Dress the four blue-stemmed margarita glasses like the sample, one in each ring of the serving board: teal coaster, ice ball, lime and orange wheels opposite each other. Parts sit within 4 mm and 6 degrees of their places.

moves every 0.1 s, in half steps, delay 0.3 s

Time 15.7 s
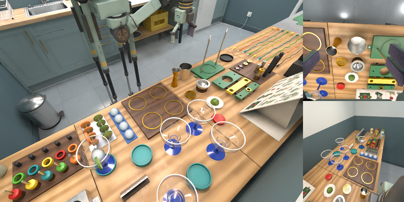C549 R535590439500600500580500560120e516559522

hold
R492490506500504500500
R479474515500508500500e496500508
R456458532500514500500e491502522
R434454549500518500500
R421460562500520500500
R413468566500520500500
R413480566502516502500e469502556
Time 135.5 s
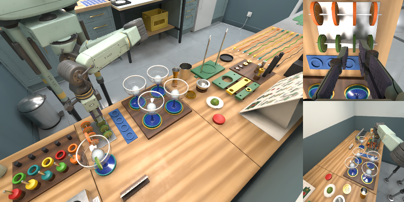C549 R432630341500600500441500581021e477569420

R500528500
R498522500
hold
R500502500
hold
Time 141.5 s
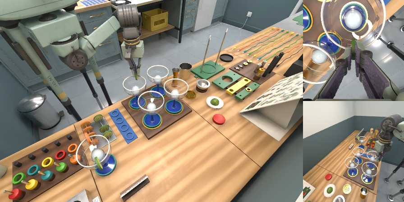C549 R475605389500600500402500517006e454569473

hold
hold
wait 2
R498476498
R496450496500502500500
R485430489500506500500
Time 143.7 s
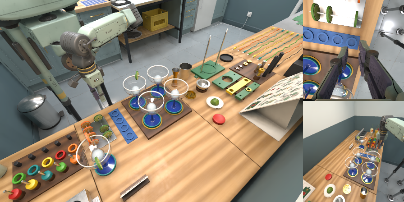C549 R434615356500600501431500572021e470561440

R490532493
hold
hold
hold
R500510498
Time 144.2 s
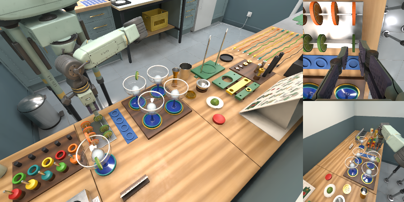C549 R426629349500600500441500581021e476569424

R498520498
R498528500
R500530500
R500528500
R500522500
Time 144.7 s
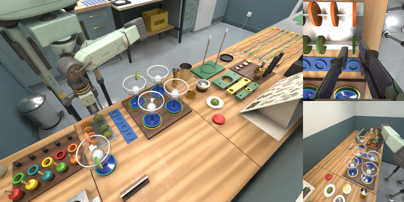C549 R426632349500600500441500580021e477570424

hold
hold
R500500500
hold
R500500500500500500486
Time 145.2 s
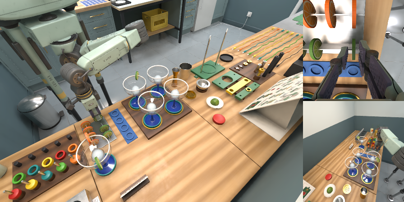C549 R426637349500600500441500580021e478573423

hold
hold
hold
hold
hold
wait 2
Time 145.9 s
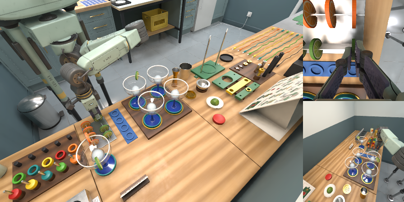C549 R426637349500600500441500580006e478573423

R500494500
R500482500
R500466500
R500448500
R502430500
R510412505500502500500
R521402511500506502500
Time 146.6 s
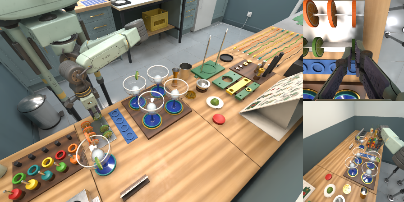C549 R426634349500600500441500580006e477571424

R537404518502510500500
R551410523502514500500
R566424531502518500500
R578436538500520500500e487504557
R588450542500522500500e477492569
